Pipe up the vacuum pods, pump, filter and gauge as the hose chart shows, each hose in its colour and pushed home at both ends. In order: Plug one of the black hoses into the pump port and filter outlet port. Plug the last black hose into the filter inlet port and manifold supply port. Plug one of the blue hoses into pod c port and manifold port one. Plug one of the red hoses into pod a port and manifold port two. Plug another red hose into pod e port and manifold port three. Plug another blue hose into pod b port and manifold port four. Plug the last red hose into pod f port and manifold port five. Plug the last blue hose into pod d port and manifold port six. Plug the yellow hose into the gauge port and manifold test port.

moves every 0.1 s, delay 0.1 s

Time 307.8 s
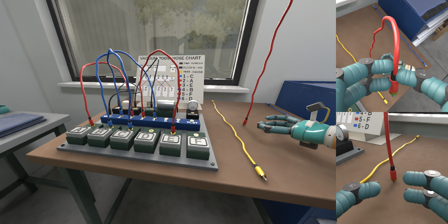C523 R589548344462520591592495539025t500478630i512520630m488521630e613534216 L558448323562571532560483422003t500513630i512494632m488492630e456434280 E500523

hold
hold
R499501502
R495503511501501500500
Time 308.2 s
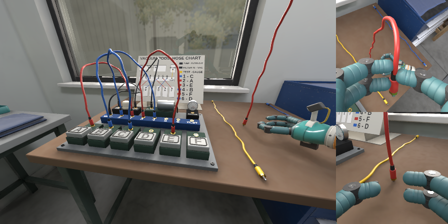C523 R589548343463520591592495539025t500478630i512520630m488521630e613534216 L558448323562571532560482422003t500513630i512494632m488492630e456434280 E500523

R491505520501502499500
R490505523
R492504522501501499500
R493504518501501499500
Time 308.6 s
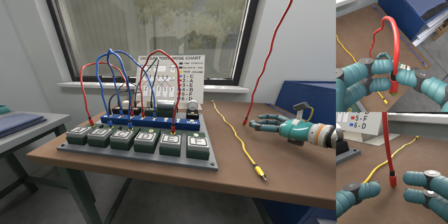C523 R586549351464519591592493538025t500478630i512520630m488521630e610535222 L558448323562571532560483422003t500513630i512494632m488492630e456434280 E500523

R494504515
R495503514
R495502512
R497502507
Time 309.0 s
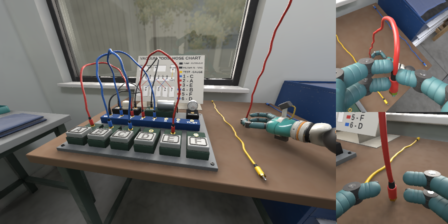C523 R583551358465519592593492537025t500478630i512520630m488521630e606535229 L558448323562571532560483422003t500513630i512494632m488492630e456434280 E500523

Lt500488493
hold
Rt500506500i500496500m500496500
Ri500495500
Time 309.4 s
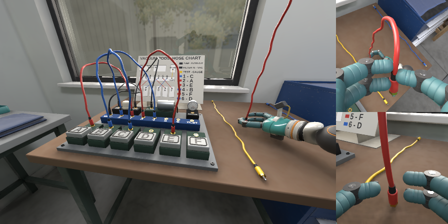C523 R582551360465519592593492537025t500478630i512520630m488521630e605535231 L558448323562571532560483422003t500513630i512494632m488492630e456434280 E500523

Rm500495500
Rt500503500i500495500m500495500
Rt500502500i500495500m500495500
Rt500503499i500495500m500495500
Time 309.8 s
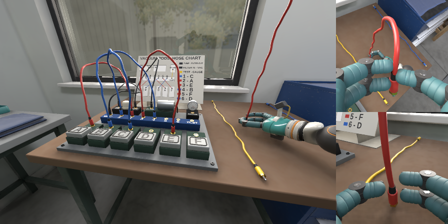C523 R582552360465519592593492537015t500484630i512515630m488516630e605535231 L558448323562571532560482422003t500513630i512494632m488492630e456434280 E500523

Rt500503499i500495500m500495500
Rt500504500i500495500m500495500
Rt500501500i500495500m500495500
Rt500498500i500495500m500501500
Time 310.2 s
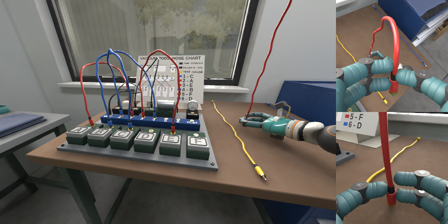C523 R583551360465519592593492537006t500487629i512510631m488511631e605535231 L558448323562571532560482422003t500513630i512494632m488492630e456434280 E500523

Ri500495500
Ri500495500
Ri500495500
Rt500503499i500499499m500498499
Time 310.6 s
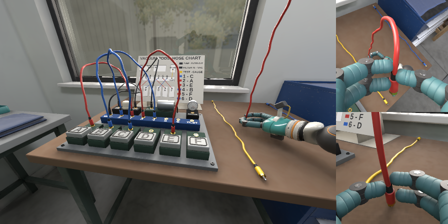C523 R583551359465519592593492537007t500484630i512505631m488512631e605535231 L558448323562571532560482422003t500512630i512494632m488492630e456434280 E500523

Rt500505498i500499498m500497499
L500500500
Rt500503499
hold
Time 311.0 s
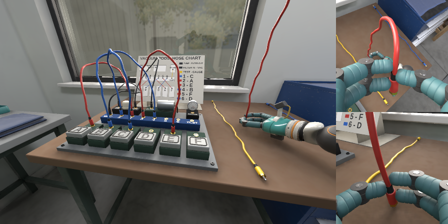C523 R583552359465519592593492537005t500486629i512505631m488511630e605535231 L558448323562571532560482422003t500512630i512494632m488492630e456434280 E500523

Rt500503499
hold
hold
Ri500497499
hold
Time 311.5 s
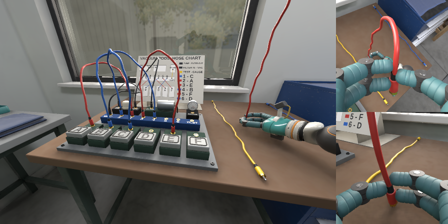C523 R583551360465519592593492537004t500486630i512505631m488511631e605535231 L558448323562571532560483422003t500512630i512494632m488492630e456434280 E500523

R501499500
Rm500497499
Rt500504498
hold
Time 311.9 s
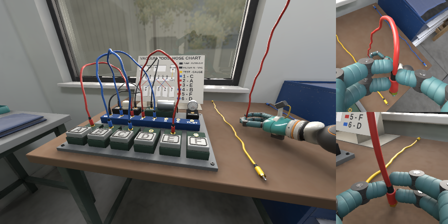C523 R583551360465519592593492537004t500486630i512505631m488510631e605535231 L558448323562571532560482422003t500512630i512494632m488492630e456434280 E500523

hold
R499478496t500506497i500495497m500495498e513492496 L498511499504493502500
R497457491t500509494i500492495m500493496e521486493 L496522499507487503500
R491452490499497500500t500511493i500490494m500491495e517487495 L495525497509485502500e492498500
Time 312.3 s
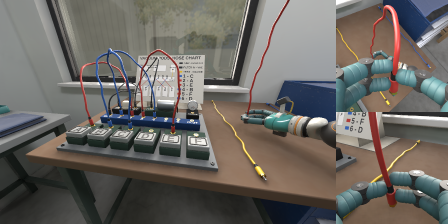C523 R582545358465518592593492537003t500487629i512505631m488510630e607534230 L558451323559571539565487426003t500512630i512494632m488492630e456434280 E500523

R483458492498494500500 L495525497509485502500e497498500
R474464495498491499500t500511494 L494526499509484503500
R467469497498488499500 L493526499509484503500
R459474499498485499500 L490526497508486502500
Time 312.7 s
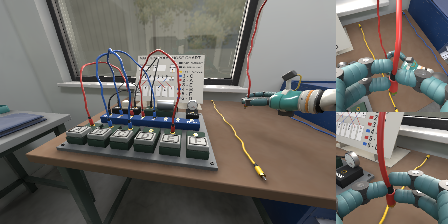C523 R573528355456521587589492546002t500488629i512504630m488509630e613529231 L555462323545566560581498441003t500512630i512494632m488492630e454433280 E500523

R452479500498483499500 L484528497508487501500
R449483501497482499500 L477530498507488500500
R448486501497483500500 L472532497506488499500
R448491501497485500500 L467532497506490499500
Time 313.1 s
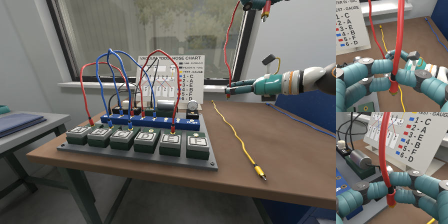C523 R552519355437525573575493566002t500488629i512504630m488509630e612523241 L547474322533558574590504457003t500512630i512494632m488492630e454433281 E500523

R448496501497487501500 L463533496506491499500
R447501502497489501500e474502525 L460534496506491498500
R447505502496491502500e471504522 L461534496505491498500
R447508501496492502500e470504520 L461534496505491498500
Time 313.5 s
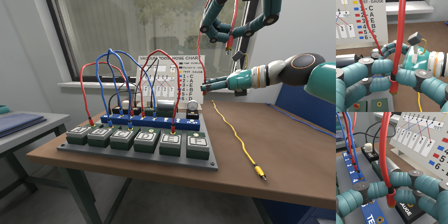C523 R529519355424528559561498579002t500488629i512504630m488509630e604522253 L531489320524551583595504470003t500512630i512494632m488492630e446438283 E500523

R449510501497493502500 L464531496505492498500
R453514502497494502500 L477521497503495499500
R459516503497496502500
R467519502498497502500
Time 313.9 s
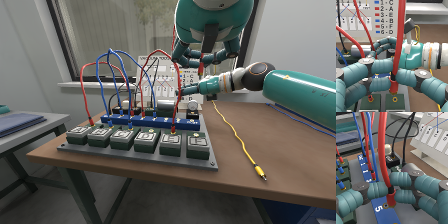C523 R508524356418528550553504585002t500488629i512504630m488509630e591523261 L518499319518545587598503479003t500512630i512494632m488492630e441445286 E500523

R475523502499497501500
R483526504
R489527504
R495518502
